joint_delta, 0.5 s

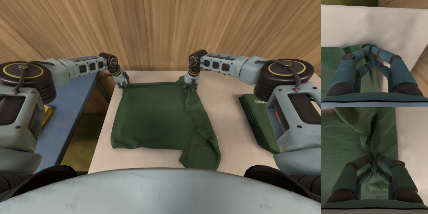R joints 90 23 -113 60 -79 70 -54, 587 -179 42, 0 0 -100, -1 -100 0, 0, tips 19 -7 132, 19 8 133, -19 7 133, -19 -7 133. L joints 90 29 -119 57 -74 53 23, 638 236 31, 21 -9 -97, 98 -1 21, 0, tips 19 0 129, 19 -12 133, -19 -7 132, -19 4 131. Torso joints 688. Base. Head 0 58. Camera 124 0 574, 53 0 -85, 0 -100 0

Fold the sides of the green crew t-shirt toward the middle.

R530532506536503523501500t500532477i500455461m500456461r500543461 L500500500500499499500500t499473481i500547462m500543464r500460465 E500500
